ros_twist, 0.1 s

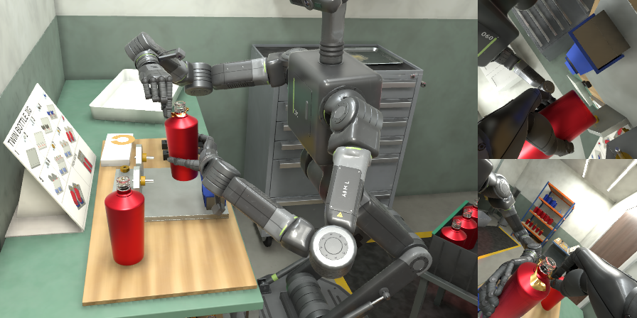R 469 38 291, -10 49 -87, -18 85 50, 0, tips 14 41 125, 16 53 126, 6 44 68, -10 41 61, -21 40 55. L 427 31 167, 71 -69 -10, 70 72 2, 70, tips 17 0 125, 21 -84 126, 4 -85 126, -12 -86 122, -26 -88 109. Base. Camera 554 1194 762, -21 -86 -46, -98 21 5

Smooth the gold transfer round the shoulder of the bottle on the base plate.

right_twist: {linear: {x: 0.005, y: 0.017, z: -0.005}, angular: {x: -0.02, y: 0.04, z: 0.19}}
right_gripper: {position: 0.000}
right_thumb: {thumb_x: 0.000, thumb_y: 0.000, thumb_z: 0.000}
right_index: {index_x: 0.000, index_y: 0.000, index_z: 0.000}
right_middle: {middle_x: 0.000, middle_y: 0.000, middle_z: 0.000}
right_ring: {ring_x: 0.000, ring_y: 0.000, ring_z: 0.000}
right_little: {little_x: 0.000, little_y: 0.000, little_z: 0.000}
left_twist: {linear: {x: -0.010, y: 0.001, z: 0.000}, angular: {x: 0.00, y: -0.08, z: -0.35}}
left_gripper: {position: 0.055}
left_thumb: {thumb_x: 0.000, thumb_y: 0.000, thumb_z: 0.000}
left_index: {index_x: 0.000, index_y: 0.000, index_z: 0.000}
left_middle: {middle_x: 0.000, middle_y: 0.000, middle_z: 0.000}
left_ring: {ring_x: 0.000, ring_y: 0.000, ring_z: 0.000}
left_little: {little_x: 0.000, little_y: 0.000, little_z: 0.000}
cmd_vel: {linear: {x: 0.000, y: 0.000}, angular: {z: 0.00}}
